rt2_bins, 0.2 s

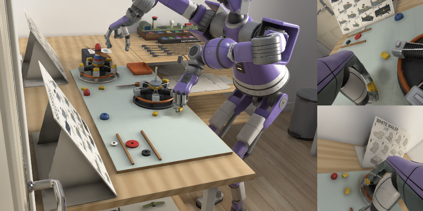R 583 -219 214, 0 0 -100, 50 -87 0, 66, tips 15 6 125, 23 88 126, 6 87 125, -10 40 66. L 497 96 38, 0 0 -100, -94 -35 0, 10, tips 15 -28 124, 15 -64 125, 6 -43 71, -10 -40 63. Base. Camera 1420 1081 675, -58 -70 -43, -79 62 6

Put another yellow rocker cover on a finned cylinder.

0 128 128 128 128 128 128 78 128 128 128 128 128 128 128 128 128 128 128 128 132 123 148 128 128 99 255 128 127 128 128 128 128 128 128 126 128 128 126 128 128 128
